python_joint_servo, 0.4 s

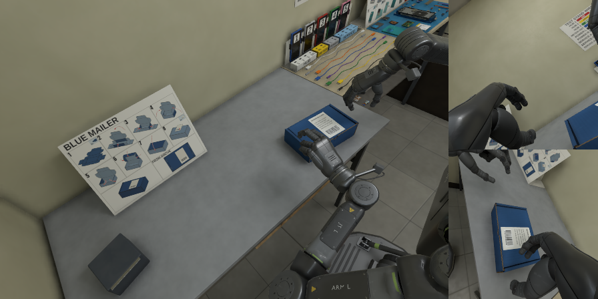R joints 36 74 -12 135 83 -86 20, 348 -282 955, -12 -7 -99, 86 49 -13, 50, tips 15 15 124, 24 79 125, 6 80 125, -10 40 66, -21 39 60. L joints 48 29 -83 133 -46 -75 77, 423 -25 954, 81 -30 -50, -47 17 -87, 45, tips 15 -17 124, 23 -76 125, 6 -77 125, -10 -40 66, -22 -39 60. Torso joints 238. Base. Camera 232 480 1575, 49 -42 -76, -77 -63 -14
right.servo_j([0.621, 1.291, -0.217, 2.359, 1.445, -1.496, 0.352])
right.gripper.move(0.050)
right.move_thumb(0.015, 0.015, 0.124)
right.move_index(0.024, 0.079, 0.125)
right.move_middle(0.006, 0.080, 0.125)
right.move_ring(-0.010, 0.040, 0.066)
right.move_little(-0.021, 0.039, 0.060)
left.servo_j([0.834, 0.502, -1.442, 2.329, -0.798, -1.303, 1.340])
left.gripper.move(0.045)
left.move_thumb(0.015, -0.017, 0.124)
left.move_index(0.023, -0.076, 0.125)
left.move_middle(0.006, -0.077, 0.125)
left.move_ring(-0.010, -0.040, 0.066)
left.move_little(-0.022, -0.039, 0.060)
torso.move(0.238)
base.move(0.000, 0.000, 0.000)

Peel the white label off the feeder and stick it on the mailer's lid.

right.servo_j([0.162, 1.258, 0.327, 2.341, 1.508, -1.575, 0.192])
right.move_middle(0.006, 0.079, 0.125)
right.move_ring(-0.010, 0.040, 0.067)
left.servo_j([0.834, 0.500, -1.442, 2.328, -0.798, -1.305, 1.338])
left.move_thumb(0.015, -0.016, 0.124)
left.move_ring(-0.010, -0.040, 0.065)
left.move_little(-0.021, -0.039, 0.060)
